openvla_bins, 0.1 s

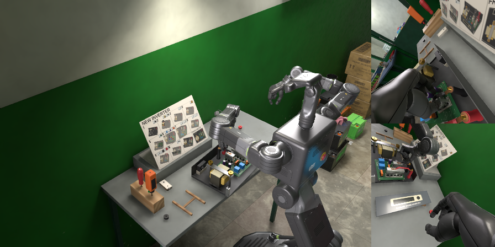R 540 -127 2099, 0 82 57, -100 0 1, 7, tips 15 31 124, 15 62 125, 6 43 74, -10 40 66, -21 39 60. L 227 142 1995, 18 87 46, 61 -46 64, 6, tips 15 -32 124, 16 -62 125, 7 -44 71, -10 -41 64, -22 -40 58. Base. Camera 1375, -1 -82 -57

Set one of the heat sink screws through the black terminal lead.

128 128 128 128 128 128 19 128 128 128 128 128 128 128 128 128 128 128 128 128 128 128 128 123 124 128 128 128 17 128 128 128 128 128 128 128 128 128 128 128 128 128 128 128 128 128 128
